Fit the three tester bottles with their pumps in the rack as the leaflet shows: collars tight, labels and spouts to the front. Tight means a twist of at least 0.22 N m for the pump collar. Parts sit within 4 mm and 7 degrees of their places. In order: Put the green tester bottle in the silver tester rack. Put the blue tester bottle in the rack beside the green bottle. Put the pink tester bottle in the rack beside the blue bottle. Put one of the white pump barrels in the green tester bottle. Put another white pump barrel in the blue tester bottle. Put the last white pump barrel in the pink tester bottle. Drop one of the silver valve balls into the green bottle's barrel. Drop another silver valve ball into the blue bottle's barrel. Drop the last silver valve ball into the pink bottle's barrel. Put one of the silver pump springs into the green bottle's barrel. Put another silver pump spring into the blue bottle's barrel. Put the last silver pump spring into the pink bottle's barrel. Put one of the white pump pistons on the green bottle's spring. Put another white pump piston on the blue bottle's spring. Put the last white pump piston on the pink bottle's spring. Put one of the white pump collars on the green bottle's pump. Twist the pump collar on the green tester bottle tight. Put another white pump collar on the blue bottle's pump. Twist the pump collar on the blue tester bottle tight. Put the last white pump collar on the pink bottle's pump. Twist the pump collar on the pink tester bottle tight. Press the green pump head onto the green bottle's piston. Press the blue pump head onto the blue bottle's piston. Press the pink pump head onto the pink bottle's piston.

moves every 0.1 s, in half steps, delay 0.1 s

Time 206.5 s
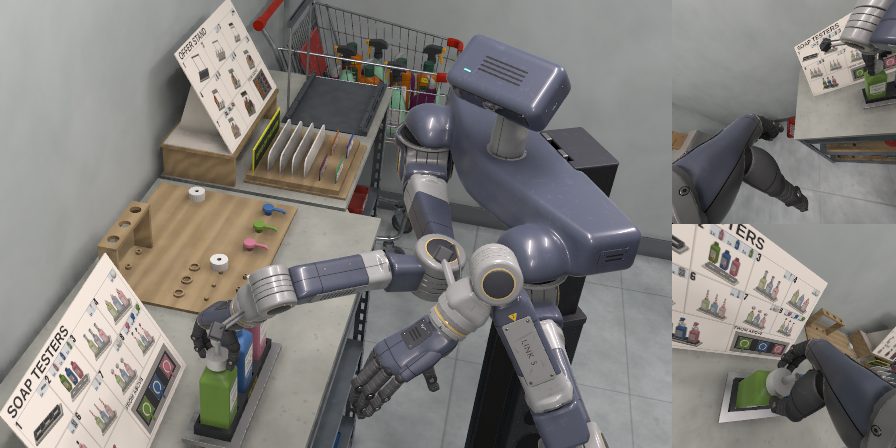C535 R466769536501600500416501554044t515517624i524576625m506576625r490542556l478542551e562724552 L538720473500600500595500530096t515512623i521394624m504394625r487393622l472396602e602730454

R501498504499416502500r500500505l501498505e531458499
R501500502501422502500r500499503
R501498502500426500500r500500502e489464497
R501498504500426500500r500500502l500500502e476492497
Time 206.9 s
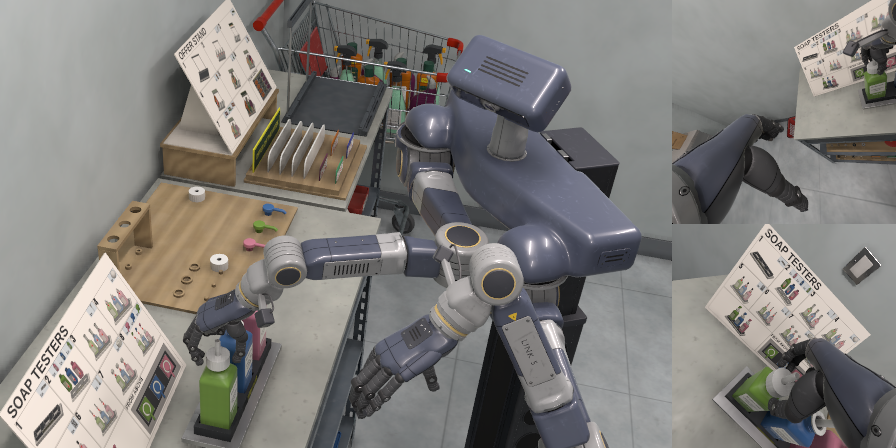C535 R466769536500600500400500491049t515515624i524579625m506579625r490540562l479540557e569716552 L538720473500600500595500530096t515512623i521394624m504394625r487393622l472396602e602730454

R503500503500422500500r500500502
R501500504500416500500r500500502
R501498502500406500500r500500502
R502498501500398500500l500499501
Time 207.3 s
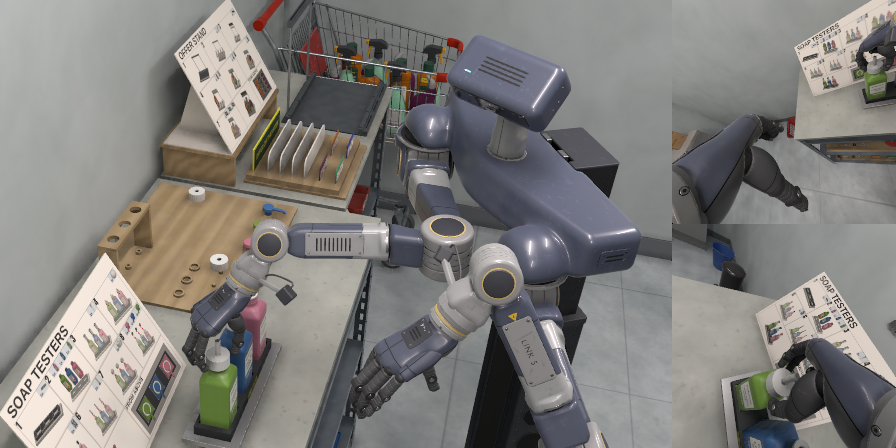C535 R466769536500600501423501437049t515514624i524579625m506579625r490540565l478540559e561712552 L538720473500600500595500530096t515512623i521394624m504394625r487393622l472396602e602730454

R502498501499396498500e398492514
R503500503499396498500
R504500505499396498500l501500500e402500529
R504502505499396498500
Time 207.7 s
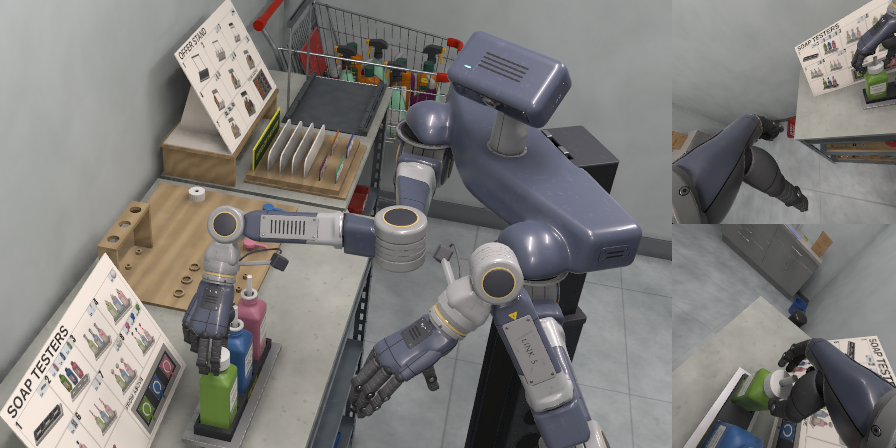C535 R466768536499600501490501401049t515514624i524579625m506579625r490540566l478539560e541711554 L538720473500600500595500530096t515512623i521394624m504394625r487393622l472396602e603730454

R503498503499398498500
R504498505501406498500e418514541
R504500507501424498500
R504500507499448498500
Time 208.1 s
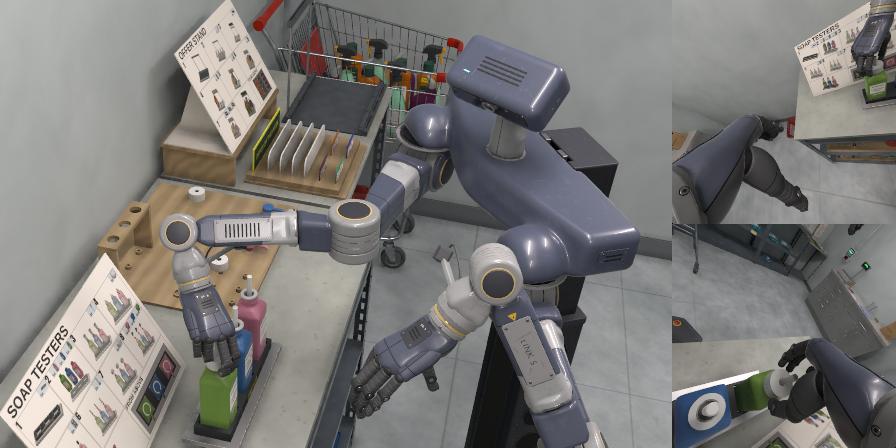C535 R466768536500600501561501421049t515514624i524579625m506579625r490540566l479539559e522713562 L538720473500600500595500530096t515512623i521394624m504394625r487393622l472396602e602730454

R504500505500476500500
R501498504500494500500
hold
hold
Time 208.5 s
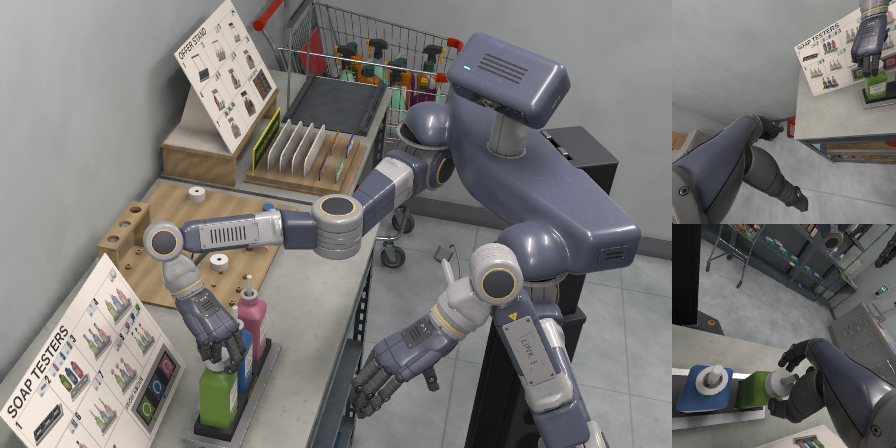C535 R467768536500600501579500438049t515514624i524579625m506579625r490540566l479539559e516714566 L538720473500600500595500530096t515512623i521394624m504394625r487393622l472396602e602730454

R501498504498504501500t500505500i499495500m500495500
R501498502498506501500
R502498501500506500500t500505500i500495500m500495500
R502498501500504500500t500504500i500495500m500495500
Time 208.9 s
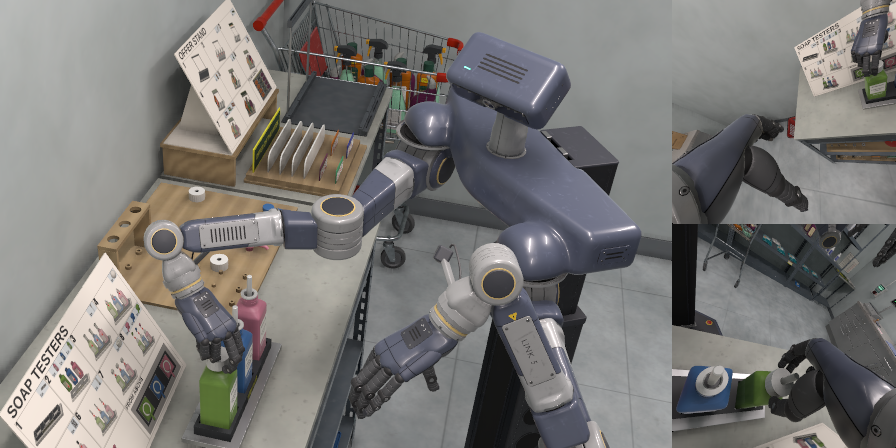C535 R466768536500600500577500436042t515518624i523575625m506575625r490540566l479539559e517714566 L538720473500600500595500530096t515512623i521394624m504394625r487393622l472396602e602730454

R503498503500504500500t500504500i500495500m500495500
R503498503500508500500t500499500i499500500m500495500
R503500503500524500500t501502500i500499500m500499500
R502500501500542500500t501510499i500496499m500497499r500501498l500500499e530490481 Le498502499
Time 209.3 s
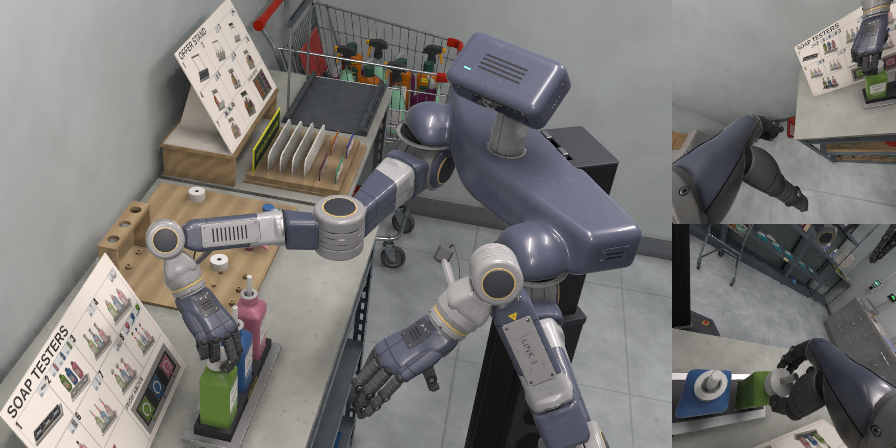C535 R466768536500600500574500433037t515519624i524572626m506570625r490540566l479539559e518714565 L538720473500600500595500530096t515512623i521394624m504394625r487393622l472396602e602730454

R501500502500568500500t502518497i500492499m500495498r500500497l500500497
R501500502500590500500t502513498i499494499m500496498r500500497e571486464
R503498503501600502500i499493499m500495498r500500497l501500497
R503500503501602502500t503513497i499492498m500494498r500500497e592490466
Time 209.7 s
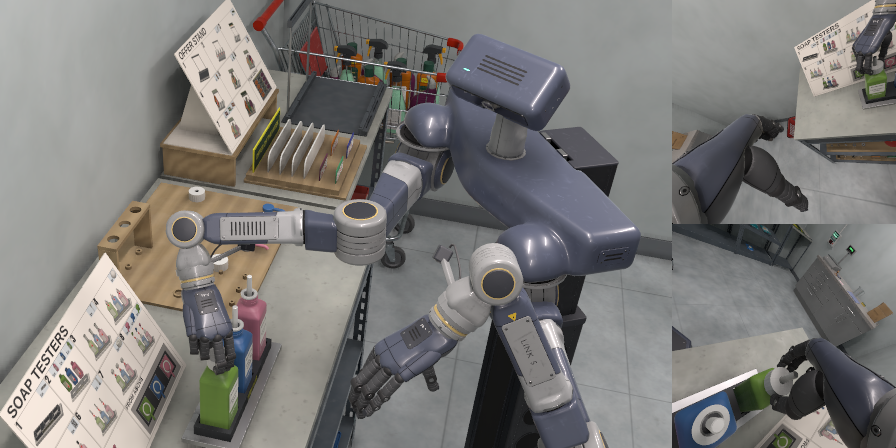C535 R466769536500600500533500406035t514521624i524571626m506570625r490540563l479539557e529712559 L538720473500600500595500530096t515512623i521394624m504394625r487393622l472396602e602730454

R501500502501602502500t503515497i499491498m500493498r500500497l501501498
R501500502500602500500t503516497r500500497l500500498e596502480
R501500504500600500500l500500498
R501500504501598502500t503516496r500501497l500500498e588514493 Le502502499
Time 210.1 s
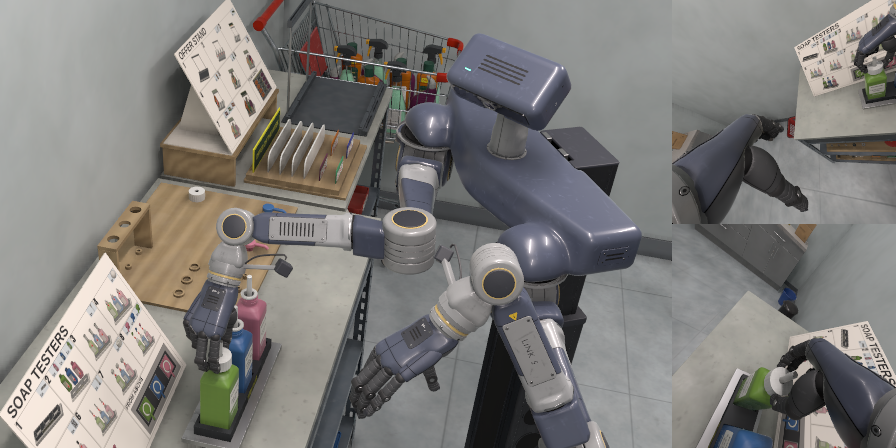C535 R466769536501600500456500410034t514521624i524571625m506570625r490540560l479540554e549711553 L538720473500600500595500530096t515512623i521394624m504394625r487393622l472396602e602730454

R501500502501590502500
R500500500501580502500e555512503 Le500502500
R500500500502576501500r499501499l500501499
R500498500502574499500
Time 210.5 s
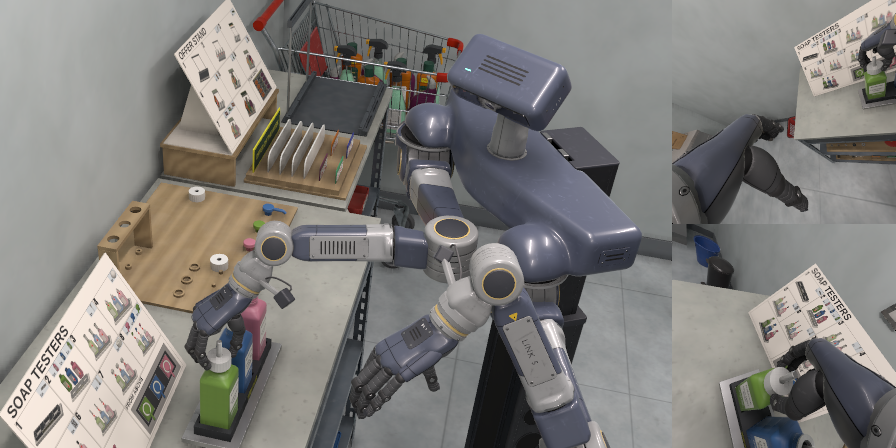C535 R466769537500600499409500458034t514521624i524571625m506570625r491541557l479540552e566713552 L538720473500600500595500530096t515512623i521394624m504394625r487393622l472396602e602730454

R500500500502576499500
R500500500501580502500t503516497i498491498r500501499l500501499
R501500502501586502500
R501500504500594500500
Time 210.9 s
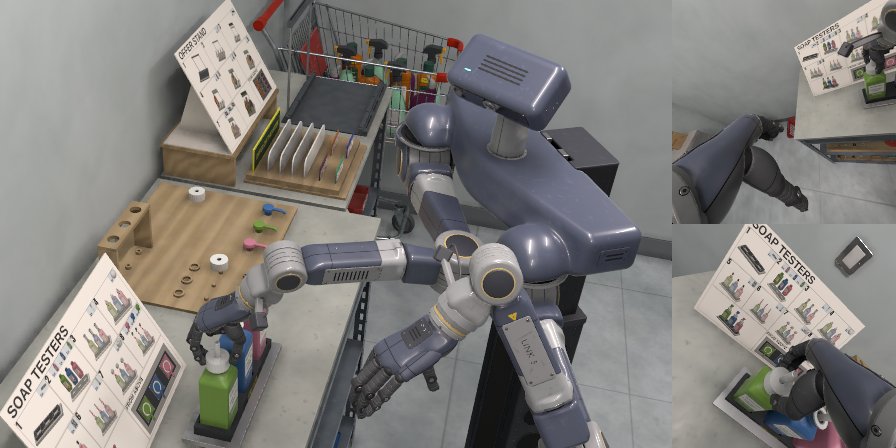C535 R466769536500600500401500516034t515521624i524571625m506570625r490542557l478541551e568723553 L538720473500600500595500530096t515512623i521394624m504394625r487393622l472396602e602730454

R501500504499600498500
R501500504499594498500e411484501
R501500504500574500500
R501498504500548500500
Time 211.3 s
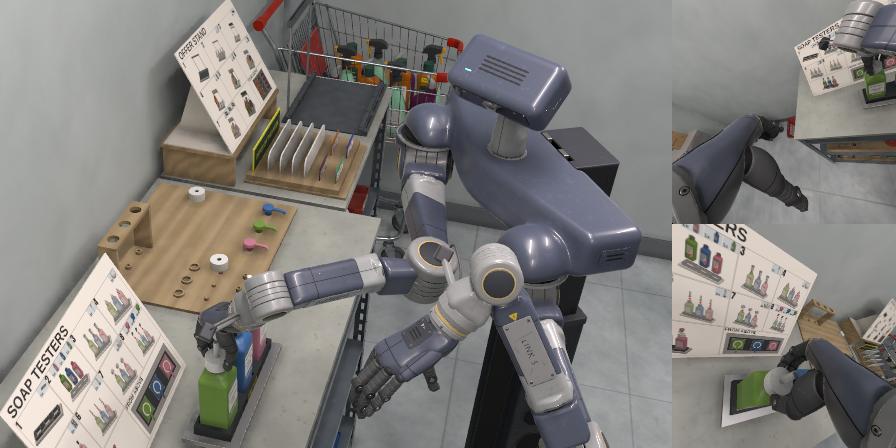C535 R466769536500600500436499577034t515521624i524571625m506569625r490542556l478542551e554725553 L538720473500600500595500530096t515512623i521394624m504394625r487393622l472396602e602730454

R501498504498524499500
hold
hold
hold
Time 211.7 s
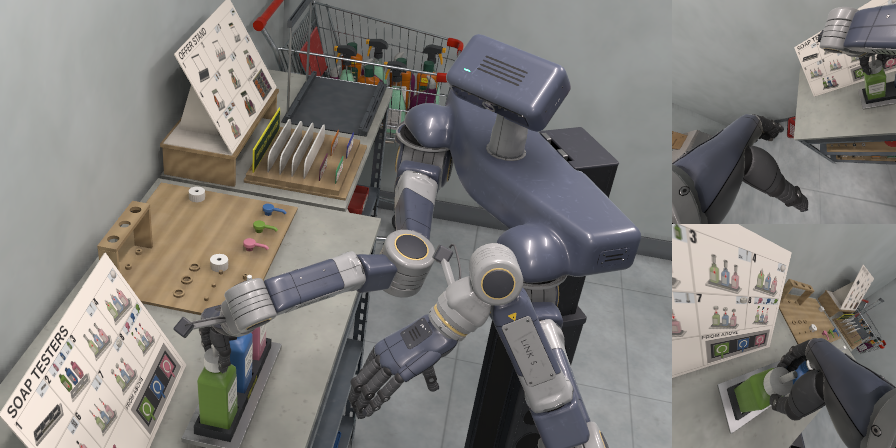C535 R466769537499600500456500590034t515521624i524571625m506569625r490542556l478542551e546723553 L538720473500600500595500530096t515512623i521394624m504394625r487393622l472396602e602730454

R501500502500496500500t503514497i499492498m500495498r500501500
R501500502500492500500t501506499i500497499m500498499
R502498501500476500500t500499500i500501500m500501500r500499500
R502500501500454500500t499498500i500502500m500502500r500499500e550506494
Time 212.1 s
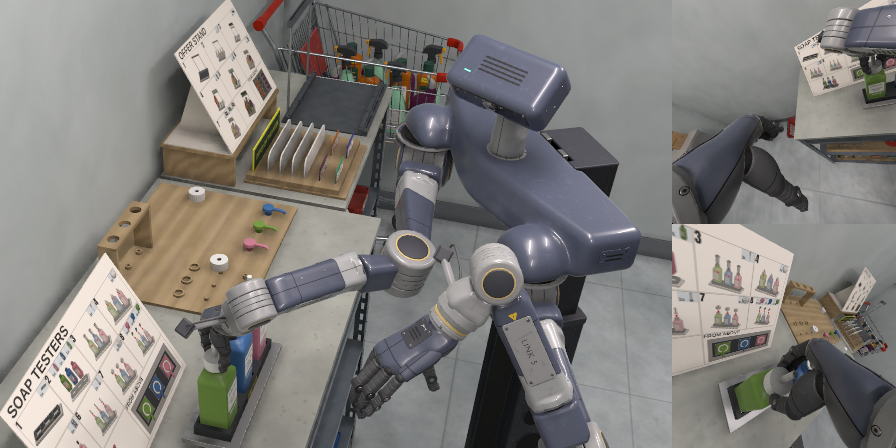C535 R466769536500600500453500588035t516521624i524572625m506569625r490543556l478542551e547724553 L538720473500600500595500530096t515512623i521394624m504394625r487393622l472396602e602730454

R502500501500428500500t499497500i500503500m500503500
R503500503500410500500t499496500i500504500m500504500
R501498504500406500500t500495500i500505500m500507500r500500503l500499503e571498502
R501496504498408501500t500497500r500499503
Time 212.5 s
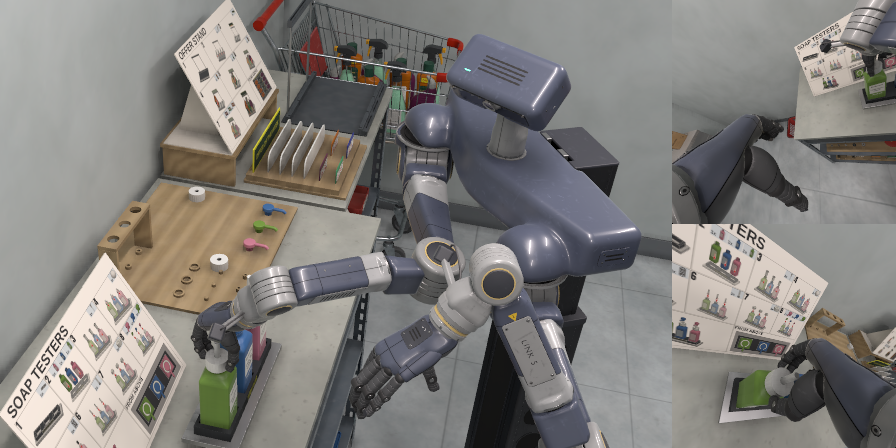C535 R466769536501600500416500554042t515517624i524575625m506573625r490542556l478542551e562726553 L538720473500600500595500530096t515512623i521394624m504394625r487393622l472396602e602730454

R501498502499414502500r500499507l501498506
R501500502501420502500l500499504e510456497
R501498504501424502500l500500503e493460496 Le498502501
R501498504500424500500r500500502l500500502
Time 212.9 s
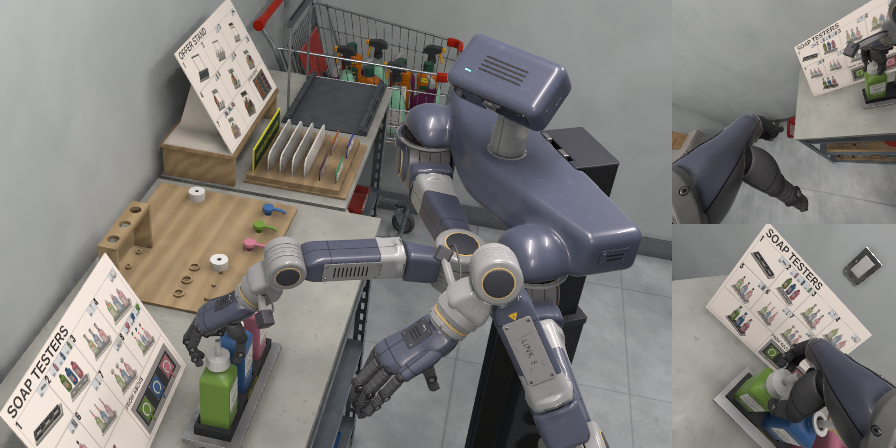C535 R466769536500600500400500490049t515514624i524579625m506579625r490541563l478539556e569719552 L538720473500600500595500530096t515512623i521394624m504394625r487393622l472396602e602730454

R501498504500424500500r500500502l501499502
R501498504500420500500l501500501
R503500503500408500500r500500501l500500501
R502500501500398500500l500500501e408486506
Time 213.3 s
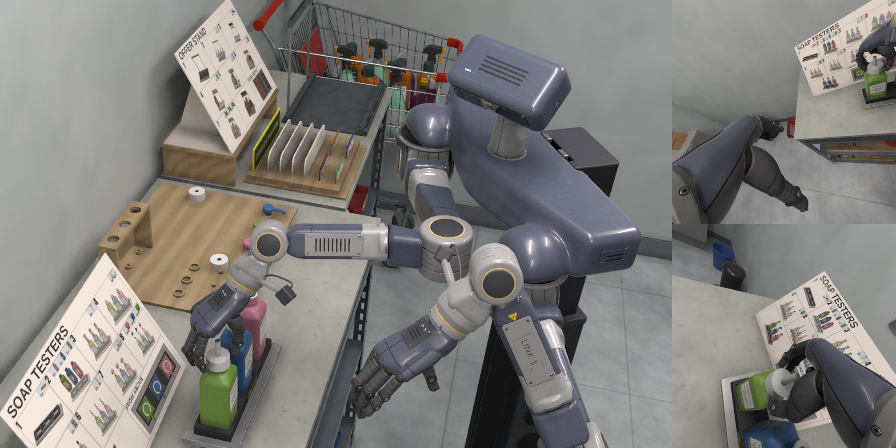C535 R466769536501600500422501437050t515514624i524579625m506579625r490541565l479539559e561713552 L538720473500600500595500530096t515512623i521394624m504394625r487393622l472396602e602730454

R501500502498396501500
R502500501498396501500e400500521
R503500503500396500500
R503496503501396498500e402510535
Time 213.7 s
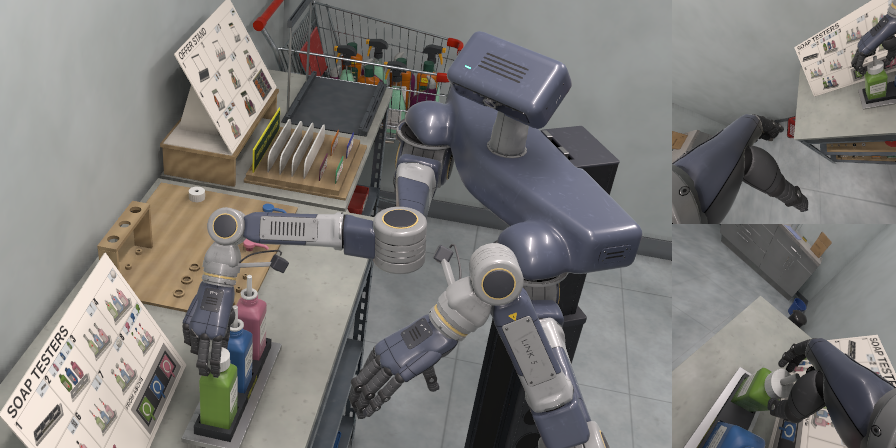C535 R466769536499600500489500401050t515514624i524579625m506579625r490541566l479539560e540711554 L538721473500600500595500530096t515512623i521394624m504394625r487393622l472396602e602730454

R504498505501398498500
R504502507499406498500
R504502507500424500500e436510538 Le499502498
R504500505500448500500e456502528
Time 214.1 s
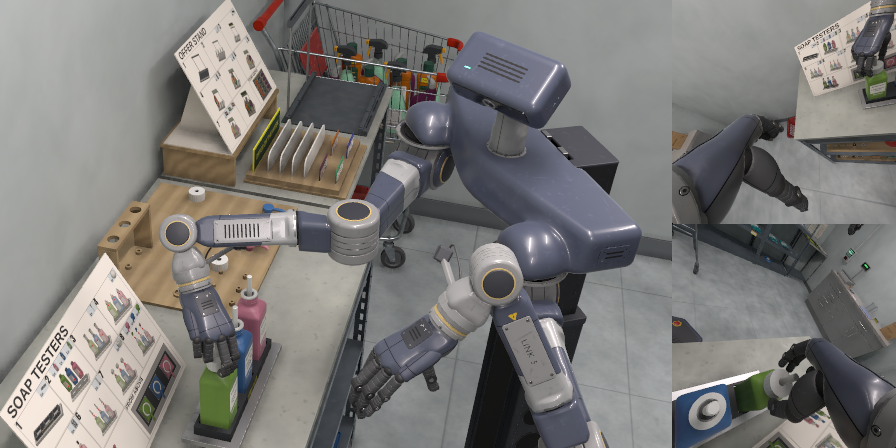C535 R466769536500600500562500421050t515514624i524579625m506579625r490541566l479539560e522714562 L538720473500600500595500530096t515512623i521394624m504394625r487393622l472396602e602730454

R503496503500476500500
hold
hold
hold
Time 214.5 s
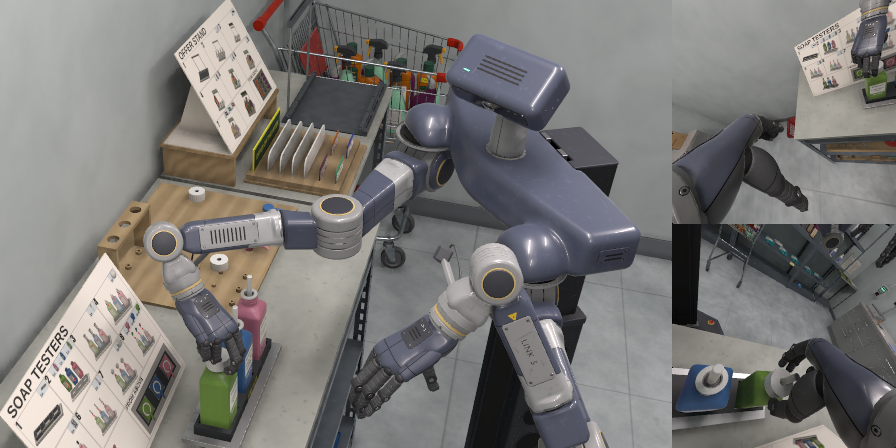C535 R467769536500600500579500438050t515514624i524579625m506579625r490541566l479539560e516714566 L538720473500600500595500530096t515512623i521394624m504394625r487393622l472396602e602730454

R501500504499502498500t500505500i500495500m500496500
R501500502499504498500
R501500502500506500500t500505500i500495500m501496500
R503498503500506500500t500504500i500495500m501496500
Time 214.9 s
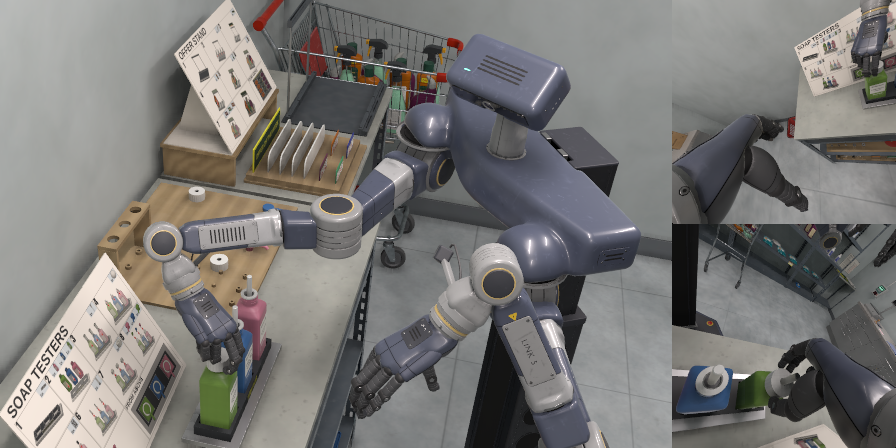C535 R466769536501600500578500437043t515517624i524575625m506576625r490541566l479539560e516714566 L538720473500600500595500530096t515512623i521394624m504394625r487393622l472396602e602730454

R503498503498506501500t500504500i500495500m500496500
R502498501498508501500t500499500i500499500m500496500
R502498501500522500500i500501500m500496500
R501498502500542500500t500504500i500498500m500499500
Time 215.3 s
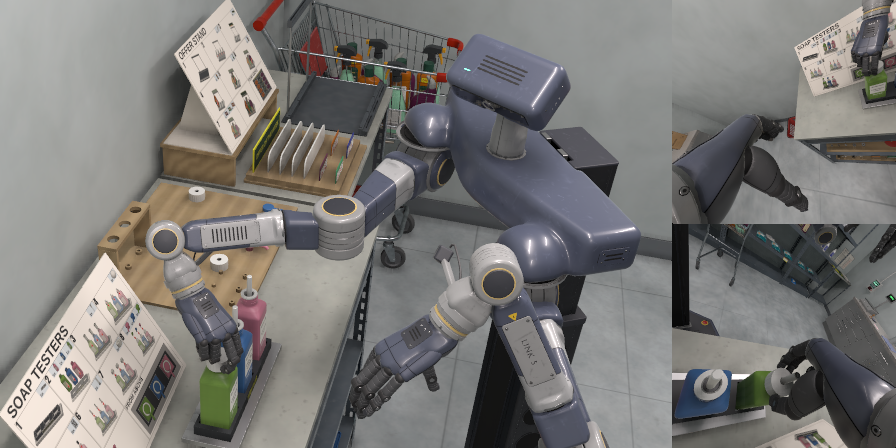C535 R467769536500600500574499433038t515519625i524572626m506572625r490541566l479539560e518714565 L538720473500600500595500530096t515512623i521394624m504394625r487393622l472396602e602730454

R501500504500568500500t501512498i499494499m500498499r500500499l500500498e550490471
R503500503501590502500t502516497i499492498m500497498r500500497l501500497
R503498503501600502500m500496498e585486462
R502498501500602500500t503514497i499491498m499495498r500500497l501501497
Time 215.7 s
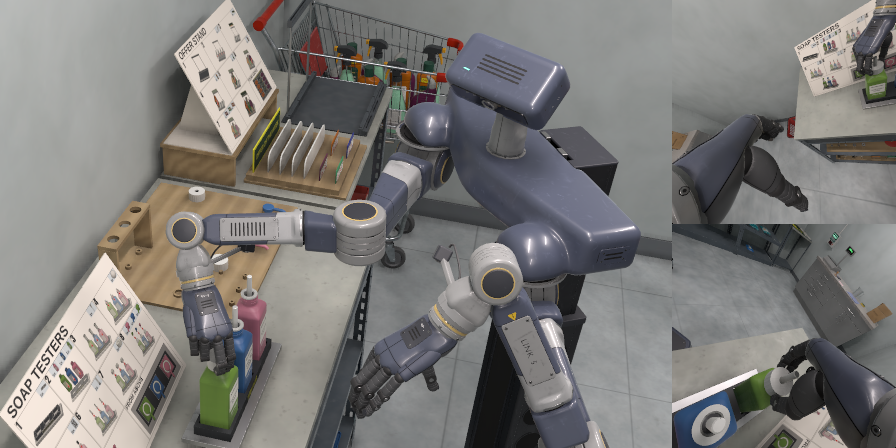C535 R466769536500600500533500406035t514521624i524571625m507571625r490541564l479539558e529712558 L538720473500600500595500530096t515512623i521394624m504394625r487393622l472396602e602730454

R501500502500602500500t503515497i499490498m499494499r500500497e595492474
R499500502502602499500t503516497l500500498
R501498504502600499500r500500497l500500498e598510486
R501500502501598502500m500494498l500500498
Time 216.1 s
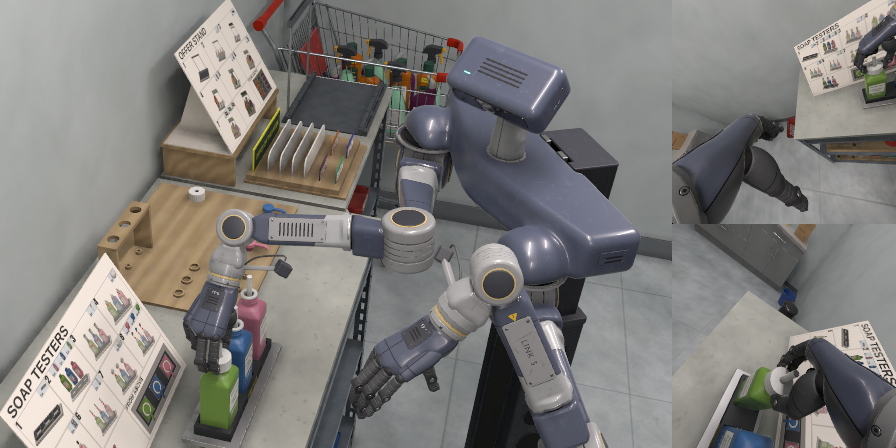C535 R466769536501600500456500410034t514521624i524571625m506570625r490540561l479540555e549711553 L538720473500600500595500530096t515512623i521394624m504394625r487393622l472396602e602730454

R501500502501590502500e575512499 Le502502501
R501500502502580501500t504516496r500501498l500501498e555506503 Le500502500
R500500500502576501500
R500498500501574502500
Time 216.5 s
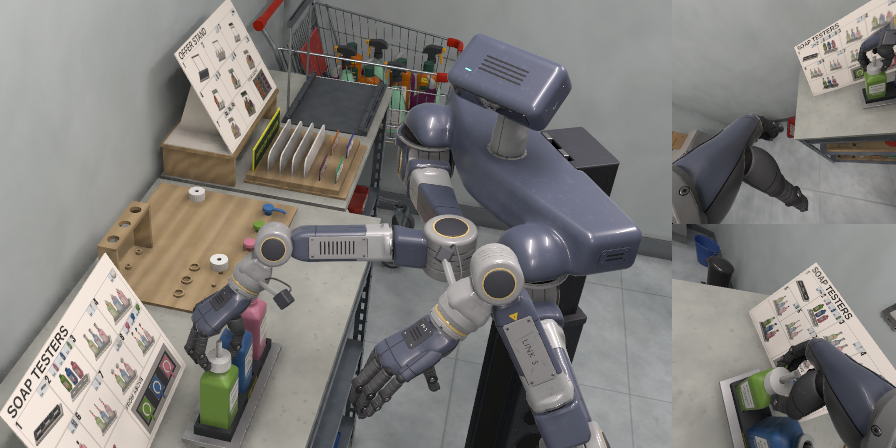C535 R466769537501600500409501459034t514521624i524571625m506570624r491541558l479540553e565713552 L538720473500600500595500530096t515512623i521394624m504394625r487393622l472396602e602730454

R500500500500574500500i498490498r499501499l500501499
R502500499500580500500
R502500501502588499500
R501500502500594500500r500501499
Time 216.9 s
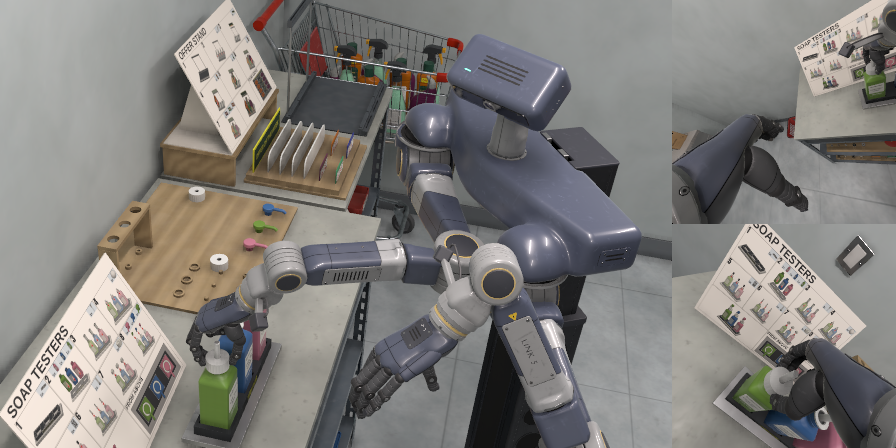C535 R466769536500600499401500516034t515521624i524571625m506570624r490542557l478541551e568723553 L538720473500600500595500530096t515512623i521394624m504394625r487393622l472396602e602730454

R499500504500598500500
R501500504499594498500e411484501
R501500504499574498500
R501498504499550498500
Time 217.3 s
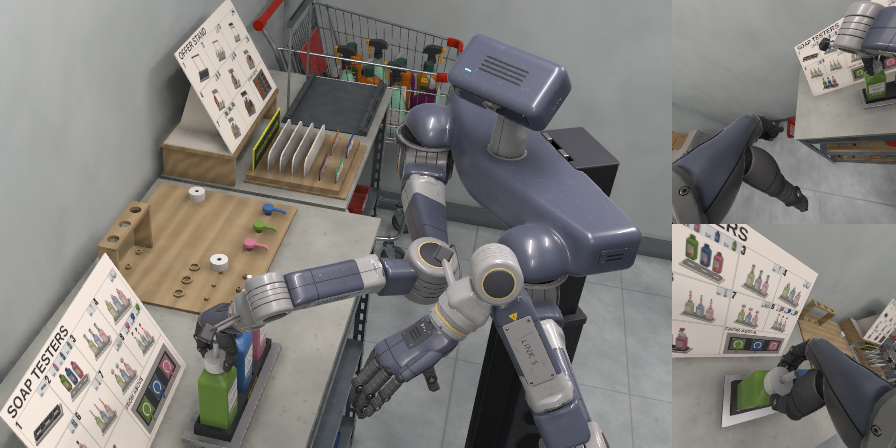C535 R466770536499600500436499577034t515521624i524572625m506570624r490543556l478542551e554725553 L538720473500600500595500530096t515512623i521394624m504394625r487393622l472396602e602730454

R501498504499524498500
Rt502514497i499490498m500496499
Rt502511498i499492498m500497499
hold
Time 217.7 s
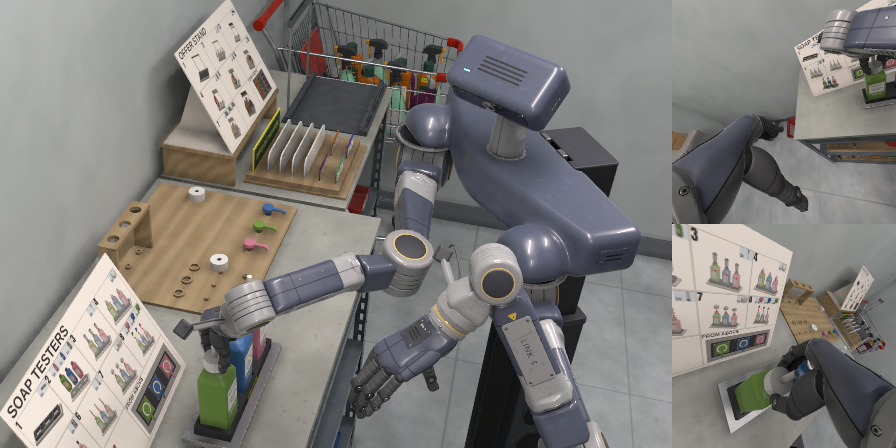C535 R466770536500600501455499589034t515521624i524572625m506570624r490543556l478542551e546723554 L538720473500600500595500530096t515512623i521394624m504394625r487393622l472396602e602730454

Rt502509499i499493499
R501498502498498501500t501504500i500497500m500499500
R502500501498494501500t500500499i500501500m500501500
R503500503500480500500t500499500i500502500m500502500
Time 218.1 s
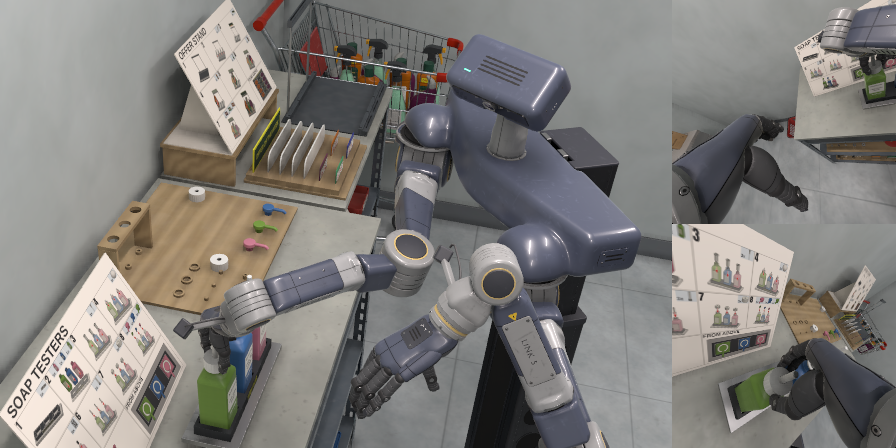C535 R466769536500600500454500589036t515520624i524572626m506570625r490543556l478542551e546723554 L538720473500600500595500530096t515512623i521394624m504394625r487393622l472396602e602730454

R503500503500460500500t500498500i500503500m500503500e542510494
R502500501498434501500t500496500i500504500m500504500
R502498501500414500500t500495500i500505500m500506500r500500503l500499503e579510498
R501498504500408500500t500497500r500499504
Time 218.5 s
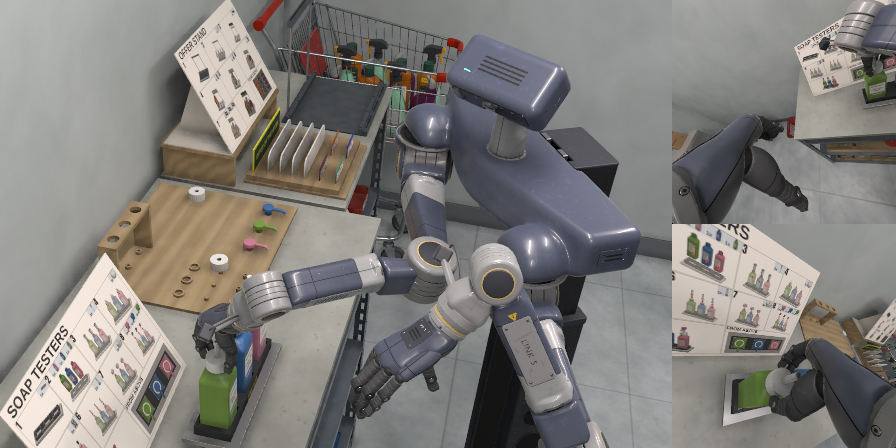C535 R466770536501600499424501565043t515517624i524576626m506574625r490543556l478542551e556726553 L538720473500600500595500530096t515512623i521394624m504394625r487393622l472396602e602730454

R501498504499408502500m500504501r500498507l501498506e554484501
R501498502499412502500
R501498502501420502500r500501503l500500503
R501498504501424502500r500500502l500500502
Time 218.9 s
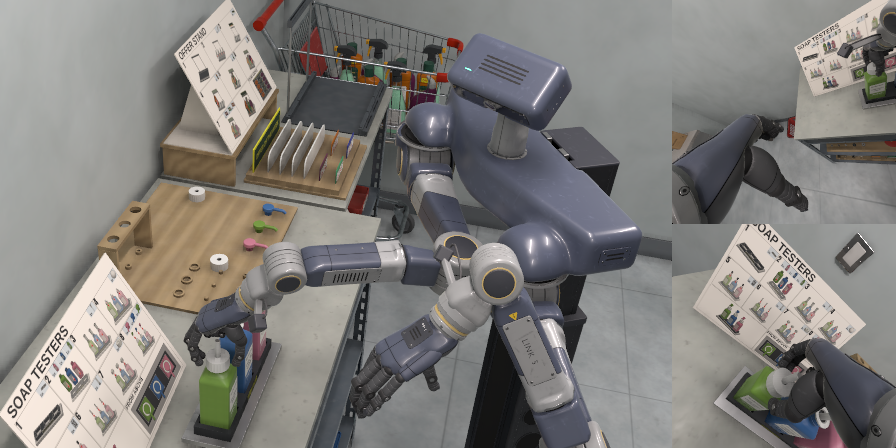C535 R466770536501600500400501502049t515515624i524579625m506579625r490541563l479539557e568722553 L538720473500600500595500530096t515512623i521394624m504394625r487393622l472396602e602729454

R501498504500424500500r500500502l500500502
R501500504500424500500
R501500504500420500500r500499501
R501498502498412501500r500499501
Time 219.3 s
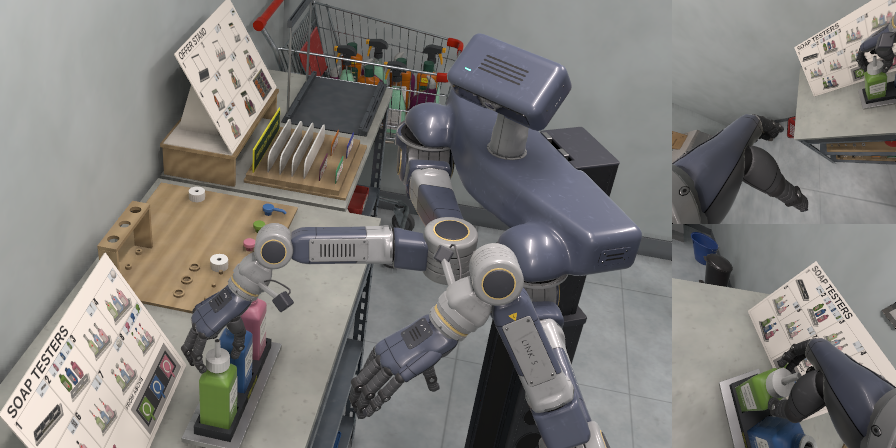C535 R466770536501600500415501447049t515515624i524579625m506579626r490541565l478539559e564714552 L538720473500600500595500530096t515512623i521394624m504394625r487393622l472396602e602730454

R502498501498406501500
R502500501500402500500e405492511
R503500503500400500500
R503498503498398501500e401502525
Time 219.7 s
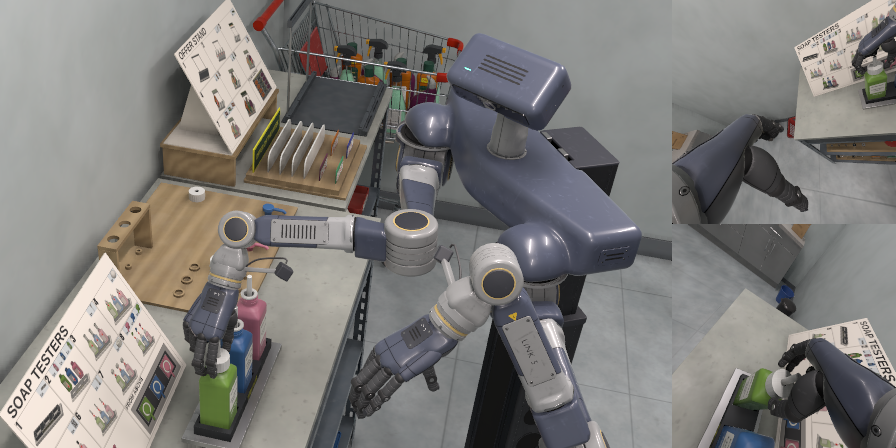C535 R466770536500600500472500404049t515515624i524579625m506579626r490540566l478539559e548711553 L538720473500600500595500530096t515512623i521394624m504394625r487393622l472396602e602730454

R503500503499398498500
R504498505501400498500e407508538
R504500507502408499500
R504498505500426500500
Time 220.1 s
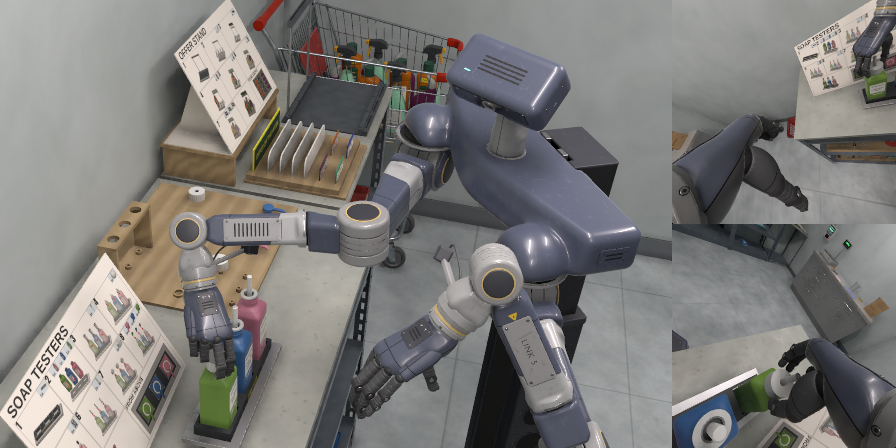C535 R466770536500600500546500411049t515515624i524579625m506579626r490540566l478539559e528713559 L538721473500600500595500530096t515512623i521394624m504394625r487393622l472396602e602730454

R504500505499450498500
R504500505499476498500
hold
hold
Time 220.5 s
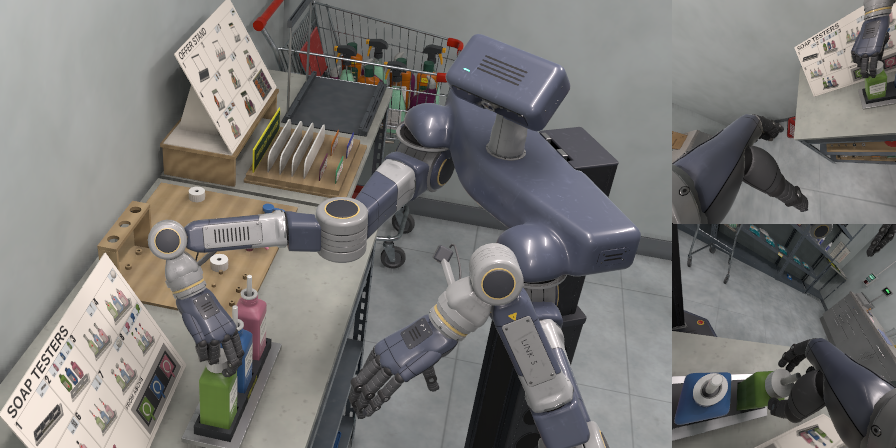C535 R467770536500600500572500430049t515515624i524579625m506579626r490540566l478539559e519715564 L538720473500600500595500530096t515512623i521394624m504394625r487393622l472396602e602730454

R501498502500502500500t500503500i500497500m500497500
R501500502500504500500t500505500i500495500m500495500
R501500502500506500500t500505500i500495500m500495500
R501498504500506500500t500504500i500495500m500495500
R503498503498506501500t500504500i500495500m500495500
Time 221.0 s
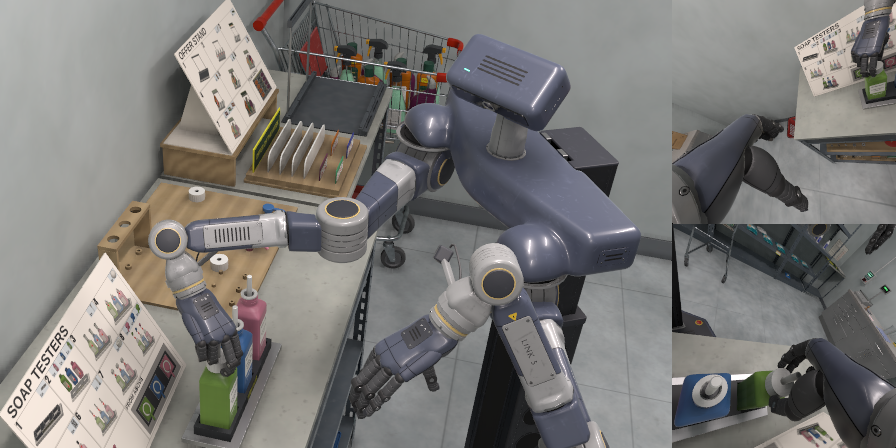C535 R466770536500600500570500428041t515519624i524574626m506575626r490540566l478539559e519715564 L538720473500600500595500530096t515512623i521394624m504394625r487393622l472396602e602730454

R502498501498508501500t500499500i500494500m500495500
R502498501500522500500t500502500i500498500m500498500
R501498504500542500500t501510498i499497499m500497498r500501498l501500499e528492483
R501498504501562502500t502518496i499495498m500495497r500500497l501500497
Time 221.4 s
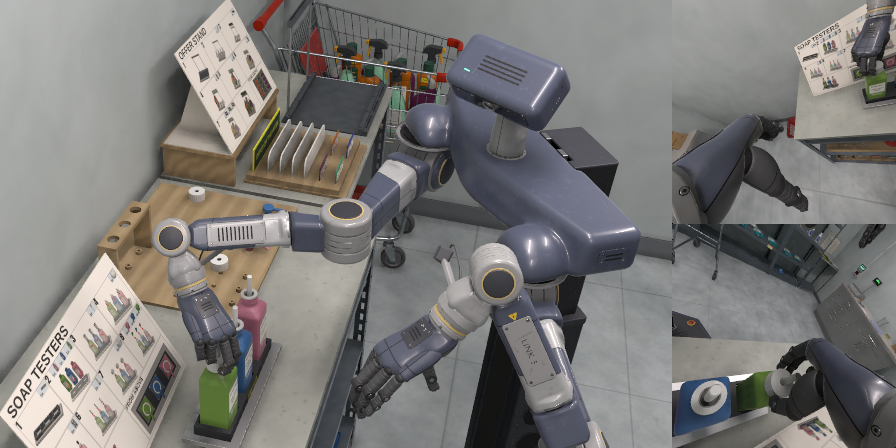C535 R466770536500600500562499422038t515518625i524570626m506571626r490540566l478539559e521715563 L538720473500600500595500530096t515512623i521394624m504394625r487393622l472396602e602730454

R501500504501578502500t502519496i499493498m500493497r500500497e560488470
R502498501500584500500i499491498m500491498r500500497l500500497
R502498501500586500500r500500497e576490474
R501498502500586500500t503516497r500500497l500500498
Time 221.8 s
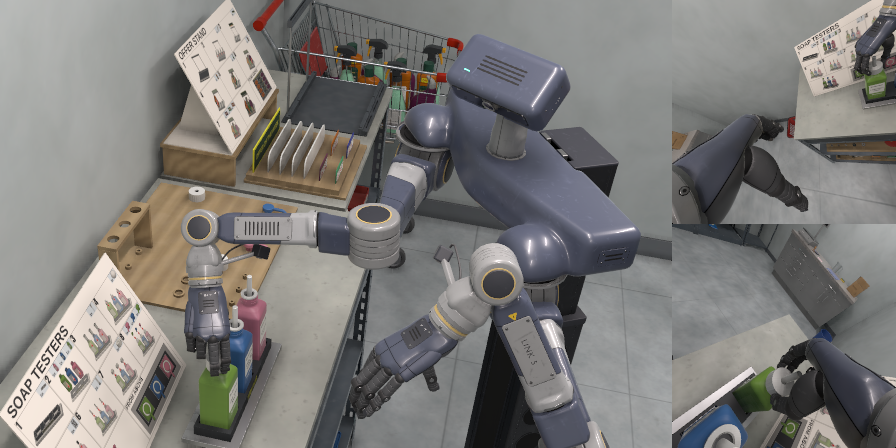C535 R466770536500600500511500401035t514522624i524571625m506571625r490540562l479540556e534712556 L538720473500600500595500530096t515512623i521394624m504394625r487393622l472396602e602730454

R501498504500586500500r500500497l501501498e582496482
R501498504502586501500
R501498502502584501500t503517496r500501497l500501498
R501498502501582502500e570514496
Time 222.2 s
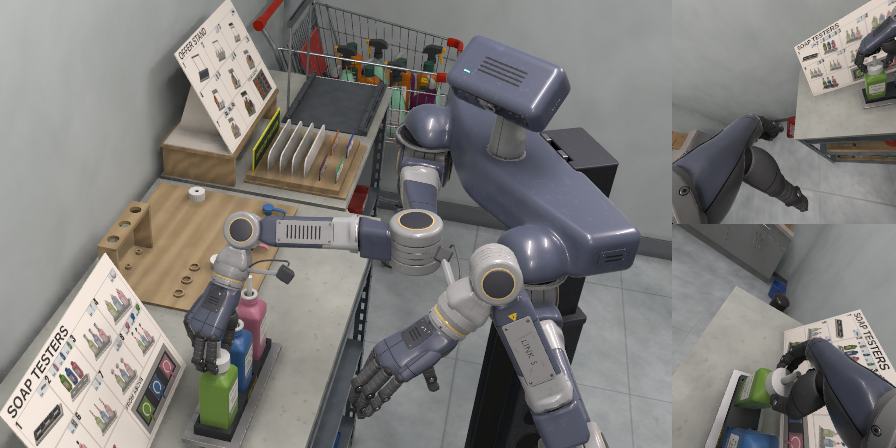C535 R466770536501600500447500415035t514521624i524570625m506571625r490540559l479540554e552711552 L538720473500600500595500530096t515512623i521394624m504394625r487393622l472396602e602730454

R501500502500576500500
R501500502501566502500r499501499l500501499
R501500502501556502500
R500498500500546500500
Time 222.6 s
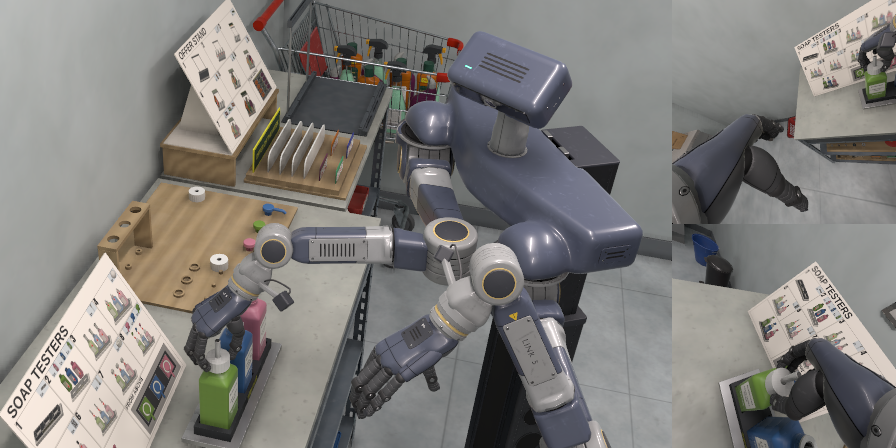C535 R466770536500600500409500458034t515521624i524570625m506571625r490541557l479541552e566715552 L538720473500600500595500530096t515512623i521394624m504394625r487393622l472396602e603730454

R501498502500534500500r500502499l500500499e511510501
R502498501500520500500
hold
hold
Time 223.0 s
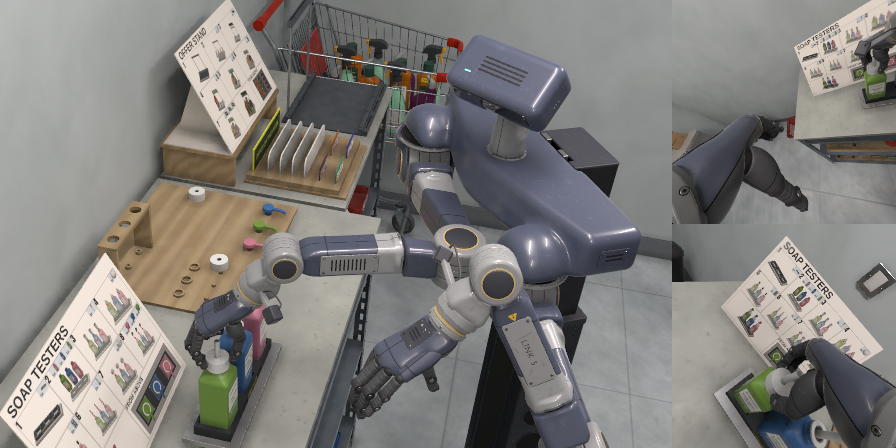C535 R466770536500600500401500483034t515521624i524571625m506571625r490543556l478542551e569718552 L538721473500600500595500530096t515512623i521394624m504394625r487393622l472396602e602730454

R501498504
hold
R501498504500510500500
R502498501500518500500
R502498501500520500500
